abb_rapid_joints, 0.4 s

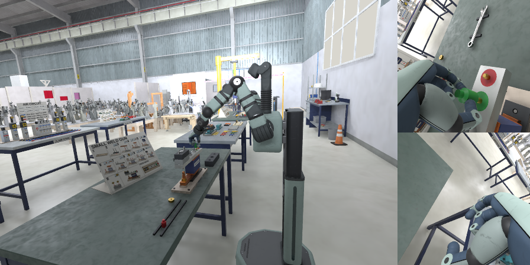R joints 158 53 44 87 75 -13 -52, 509 -409 314, 0 0 -100, 98 -20 0, 26, tips 13 13 91, 13 66 91, 5 37 62, -8 34 55. L joints 158 -12 -13 121 -36 -4 -20, 483 136 175, 0 0 -100, -86 51 0, 7, tips 15 -25 90, 15 -51 91, 5 -37 53, -9 -36 48. Torso joints 720. Base. Camera 50 1348 518, 31 -93 -19, -95 -31 -6
T_ROB_R: MoveAbsJ [158.4,53.4,44.1,87.5,74.7,-12.9,-52.1], vmax, fine, tool0;
T_ROB_R: g_MoveTo 25.8;
T_ROB_R: Set_thumb [13.1,12.8,90.6];
T_ROB_R: Set_index [13.2,65.8,91.1];
T_ROB_R: Set_middle [5.2,36.6,62.1];
T_ROB_R: Set_ring [-8.4,33.8,55.5];
T_ROB_L: MoveAbsJ [158.2,-12.3,-13.0,120.6,-35.7,-3.6,-19.7], vmax, fine, tool0;
T_ROB_L: g_MoveTo 6.9;
T_ROB_L: Set_thumb [15.3,-24.9,90.1];
T_ROB_L: Set_index [15.0,-51.3,91.3];
T_ROB_L: Set_middle [5.2,-37.4,53.2];
T_ROB_L: Set_ring [-8.5,-35.7,47.6];
Set_torso [720.4];
Set_base [0.0,0.0,0.0];

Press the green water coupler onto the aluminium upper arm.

T_ROB_R: MoveAbsJ [158.4,53.4,44.1,87.6,74.7,-12.9,-52.1], vmax, fine, tool0;
T_ROB_R: g_MoveTo 25.9;
T_ROB_R: Set_thumb [12.7,12.5,90.6];
T_ROB_R: Set_index [13.1,65.8,91.0];
T_ROB_R: Set_middle [5.2,37.0,62.0];
T_ROB_R: Set_ring [-8.4,33.8,55.6];
T_ROB_L: MoveAbsJ [157.3,-10.0,-10.6,121.8,-32.1,-1.4,-21.7], vmax, fine, tool0;
T_ROB_L: g_MoveTo 0.0;
T_ROB_L: Set_thumb [15.5,-29.9,87.8];
T_ROB_L: Set_index [16.1,-44.5,88.2];
T_ROB_L: Set_middle [5.2,-37.5,53.2];
T_ROB_L: Set_ring [-8.5,-34.9,48.2];
Set_base [-0.1,-0.2,0.0];
